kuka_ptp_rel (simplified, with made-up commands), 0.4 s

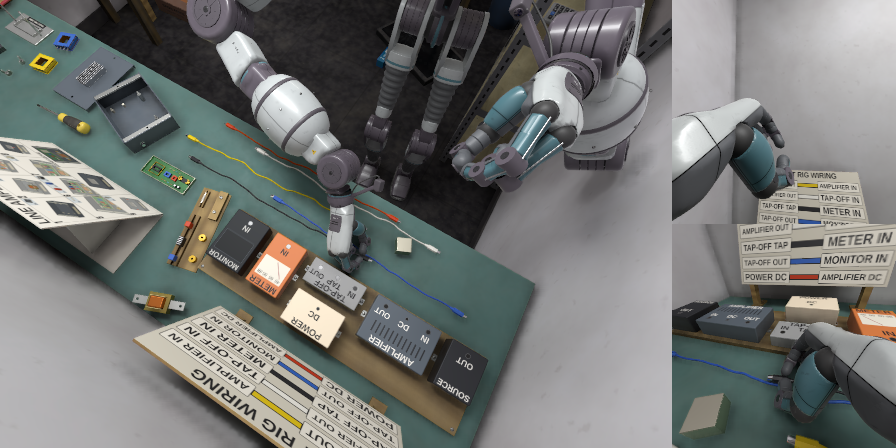R joints 64 39 -82 101 13 -44 107, 692 0 803, 11 54 -83, 98 -18 1, 0, tips 25 41 133, 28 68 136, 8 54 87. L joints 50 29 -23 134 10 -64 62, 688 70 1311, 68 -51 -52, -69 -21 -70, 5, tips 24 -40 133, 27 -77 135, 8 -54 93. Torso joints 529. Base. Camera 908 -16 1650, -32 -9 -94, -33 94 3

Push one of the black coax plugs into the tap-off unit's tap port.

R: PTP_REL {A1 0.29, A2 0.21, A3 -0.12, A4 0.43, A5 0.06, A6 -0.07, A7 -0.47}
R: GRIP(0.3)
R: SET_thumb({thumb_x -0.2, thumb_y 4.4, thumb_z -2.5})
R: SET_index({index_x 0.4, index_y -4.4, index_z -2.6})
R: SET_middle({middle_x 0.0, middle_y 0.4, middle_z -5.0})
L: GRIP(5.2)
